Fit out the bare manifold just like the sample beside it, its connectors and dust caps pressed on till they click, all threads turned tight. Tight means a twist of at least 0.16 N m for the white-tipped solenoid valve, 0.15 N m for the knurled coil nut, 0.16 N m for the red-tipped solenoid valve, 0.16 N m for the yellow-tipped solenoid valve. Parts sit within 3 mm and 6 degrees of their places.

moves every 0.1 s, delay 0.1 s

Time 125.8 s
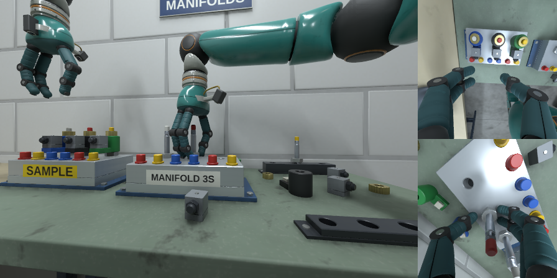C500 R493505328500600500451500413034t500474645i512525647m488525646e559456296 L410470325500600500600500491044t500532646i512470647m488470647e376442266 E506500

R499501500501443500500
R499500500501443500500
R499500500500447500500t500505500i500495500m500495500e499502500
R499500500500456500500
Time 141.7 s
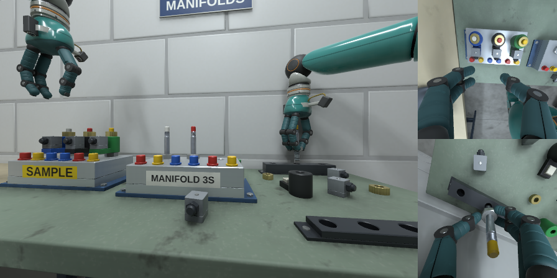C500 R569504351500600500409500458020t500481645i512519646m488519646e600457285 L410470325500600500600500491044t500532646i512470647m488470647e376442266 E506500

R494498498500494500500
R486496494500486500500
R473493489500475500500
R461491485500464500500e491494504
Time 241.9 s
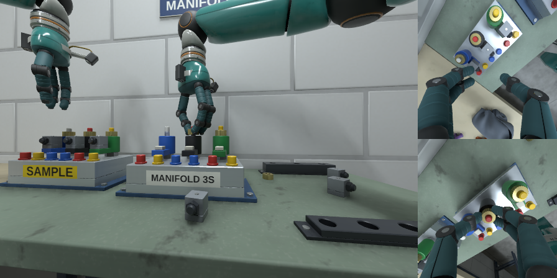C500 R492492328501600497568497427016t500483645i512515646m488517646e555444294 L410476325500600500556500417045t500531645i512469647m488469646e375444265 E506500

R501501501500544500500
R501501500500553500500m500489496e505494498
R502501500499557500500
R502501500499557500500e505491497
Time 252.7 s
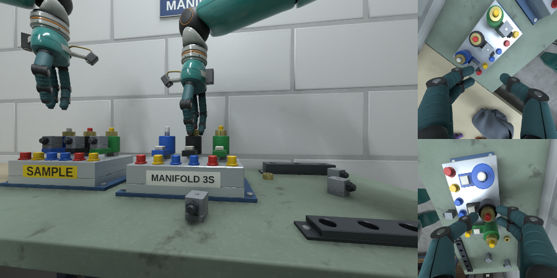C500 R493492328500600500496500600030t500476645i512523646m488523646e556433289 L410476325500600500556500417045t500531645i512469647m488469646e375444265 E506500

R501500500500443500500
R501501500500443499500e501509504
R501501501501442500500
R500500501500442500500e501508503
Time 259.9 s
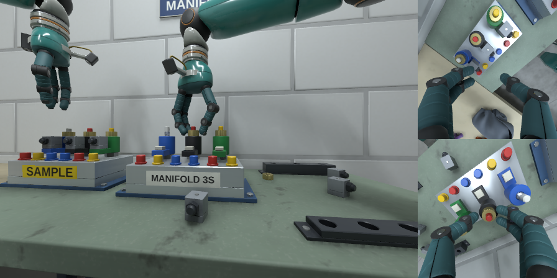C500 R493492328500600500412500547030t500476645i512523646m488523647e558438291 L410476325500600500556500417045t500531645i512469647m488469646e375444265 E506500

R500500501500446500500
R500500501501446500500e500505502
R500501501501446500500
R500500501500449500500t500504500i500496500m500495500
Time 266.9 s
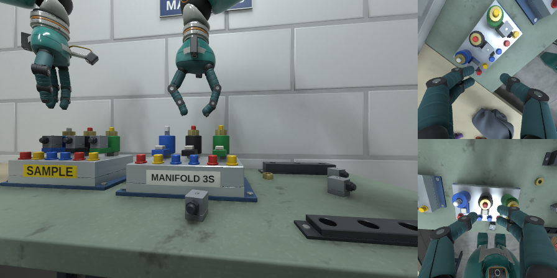C500 R495480326500600500600500508033t500474646i512525647m488524647e554421282 L410476325500600500556500417045t500531645i512469647m488469646e375444265 E506500

R526506507500447500500e526511507
R526509506501446500500e527513507
R526509506501445500500e526513506
R527510506500445500500e525514505
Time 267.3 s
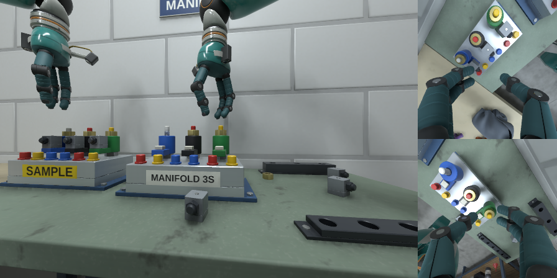C500 R507483329500600500556500583033t500474646i512525647m488524647e567426285 L410476325500600500556500417045t500531645i512469647m488469646e375444265 E506500

R527510506500445500500e524514504
R526510506501445499500e524515503
R527509506501445500500e523515503
R527510506500445500500e522514501
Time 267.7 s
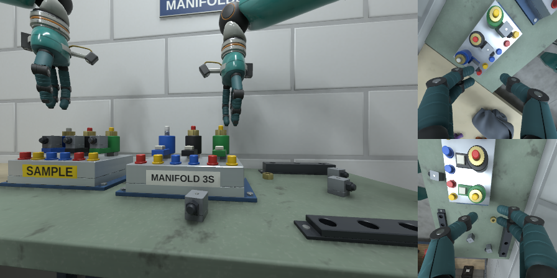C500 R517486332500600500487500599033t500474646i512525647m488524647e575431286 L410476325500600500556500417045t500531645i512469647m488469646e375444265 E506500

R527510507500445499500e520514500
R527509507501446499500e520513499
R527510507500445500500e520515499
R526511507500445500500e518515499
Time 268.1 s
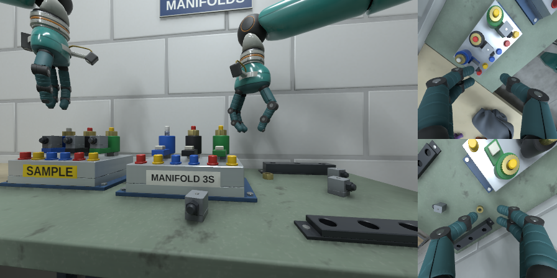C500 R530491334500600500418500558033t500474646i512525647m488524647e585437286 L410476325500600500556500417045t500531645i512469647m488469646e375444265 E506500

R525519507500448500500e517516499
R522527506501454500500e517518499
R514537504501471500500e513520501
R506542502500488500500e506520504
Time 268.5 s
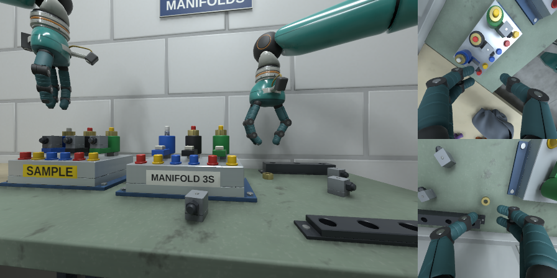C500 R540500337500600500401500489033t500474646i512525647m488524647e593445286 L410476325500600500556500417045t500531645i512469647m488469646e375444265 E506500

R501535500500496499500
R499524500
R500511500
R500504500
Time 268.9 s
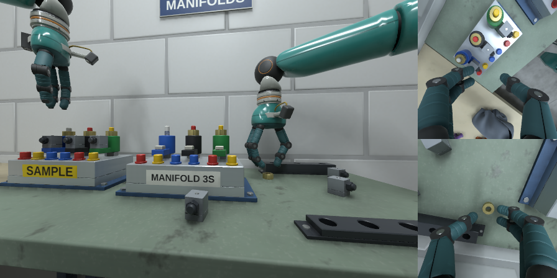C500 R540514337501600500401501483033t500474646i512525647m488524647e595452287 L410476325500600500556500417045t500531645i512469647m488469646e375444265 E506500

hold
hold
hold
R500506498
R500511497t500504500i500495500m500496500
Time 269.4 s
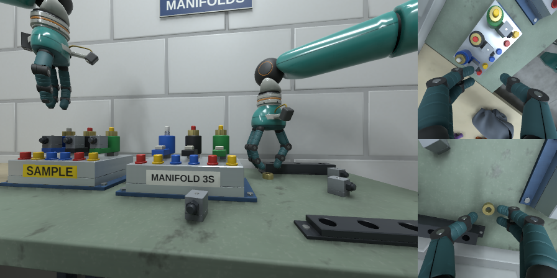C500 R540515337501600500401501483033t500474646i512525647m488524647e595453287 L410476325500600500556500417045t500531645i512469647m488469646e375444265 E506500

R501514498t500505500m500495500
R501513500t500505500i500494500m500495500
R500508500t500505500i500494500m500495500
Rt500505500i500494500m500495500
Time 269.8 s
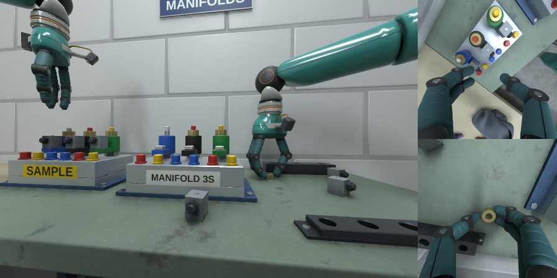C500 R541520337501600500401501483023t500479646i512520647m488519647e595455287 L410476325500600500556500417045t500531645i512469647m488469646e375444265 E506500

Rt500505500i500494500m500495500
Rt500500499i500494500m500499500
Rt500505498i500496498m500496498
Rt500511496i500494497m500493497
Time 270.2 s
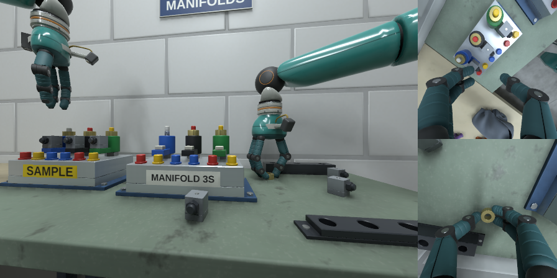C500 R541520337501600500401501483018t500480646i512515647m488517647e595455287 L410476325500600500556500417045t500531645i512469647m488469646e375444265 E506500

R500496500t500513496i500493497m500492497
R500491500t500510497i500494498m500494498
R500488501m500493498
R500489500
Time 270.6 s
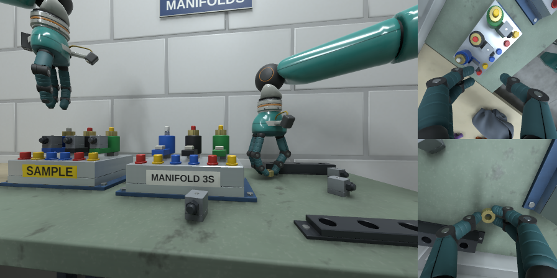C500 R541517337501600500401501483016t500482645i512515647m488516647e595454287 L410476325500600500556500417045t500531645i512469647m488469646e375444265 E506500

R500493500
hold
hold
hold
R500492500
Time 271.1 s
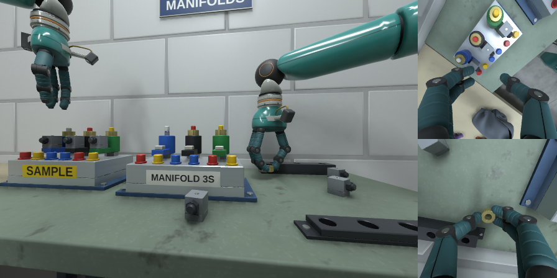C500 R541515337501600500401501483016t500482645i512515647m488516647e595453287 L410476325500600500556500417045t500531645i512469647m488469646e375444265 E506500

R499483500e498489498
R496471499500496500500e494484499
R490462498500490500500e492484499
R478460498500479500500e483485503
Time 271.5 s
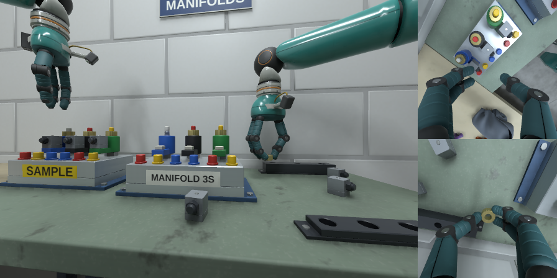C500 R538503336500600500403500476016t500482645i512515647m488516647e593447286 L410476325500600500556500417045t500531645i512469647m488469646e375444265 E506500

R467462497500468500500e473485507
R457469496500458500500e465488510
R450475494500452500500e461492510
R447478494500449500500i500493497e456493509
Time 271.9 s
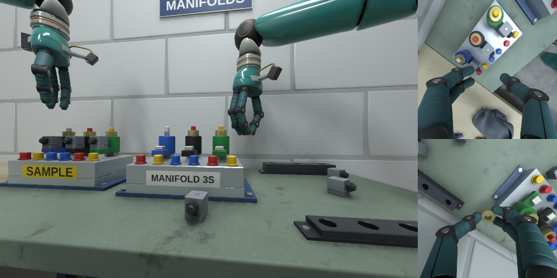C500 R521489335500600500433500426016t500482645i512515647m488516647e579442290 L410476325500600500556500417045t500531645i512469647m488469646e375444265 E506500

R448478494501449500500t500511496i500492497m500491497e453492507
R448478494501449500500t500512495i500491496e451494504
R448478494501449500500t500513495m500490497e448493500
R448479494500449500500e445492495
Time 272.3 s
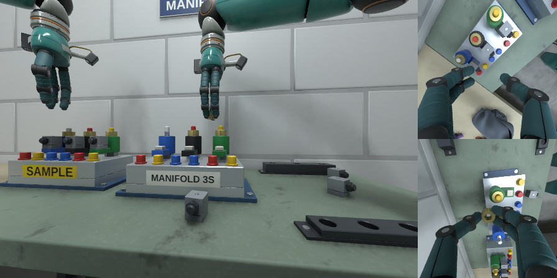C500 R500481333500600500494500400016t500483645i512515646m488516647e563440292 L410476325500600500556500417045t500531645i512469647m488469646e375444265 E506500

R449480494500450500500i500491497m500490496e443493490
R457486495501457500500
R467496496501467500500
R480513498500480501500
